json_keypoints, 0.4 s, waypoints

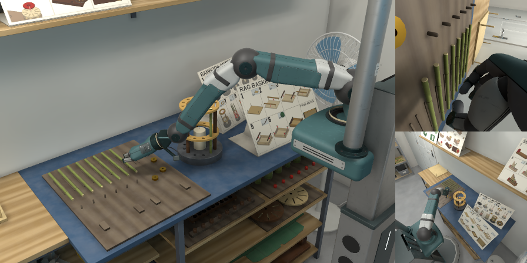R 653 478 919, 80 -3 -60, 4 100 0, 6, tips 18 32 106, 18 62 108, 6 43 74. Base. Camera -541 1129 1764, 68 -56 -48, -64 -77 -2
{"arm": {"points": [556.5, 482.6, 990.7, 652.0, 465.5, 918.8, 653.1, 491.4, 918.8], "thumb": [17.8, 31.8, 105.9], "index": [17.8, 62.2, 108.0], "middle": [6.2, 43.4, 74.3]}, "base": [0.0, 0.0, 0.000]}

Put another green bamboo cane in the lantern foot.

{"arm": {"points": [557.2, 482.5, 937.2, 652.6, 465.4, 865.3, 653.8, 491.7, 865.4], "thumb": [17.9, 31.7, 105.9], "index": [17.7, 61.8, 108.0], "middle": [6.1, 43.5, 74.5]}, "base": [-0.1, 0.0, 0.000]}
